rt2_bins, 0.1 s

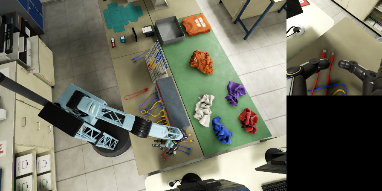R 82 -718 91, -61 17 -77, 12 99 12, 20, tips 0 -23 158, 30 125 157, 0 20 161, -30 125 157. Camera -26 -639 1659, 30 22 -93, 48 -88 -5

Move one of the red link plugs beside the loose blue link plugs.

0 129 122 119 128 128 120 220 128 128 128 128 128 128 128 128 128 128 128 128
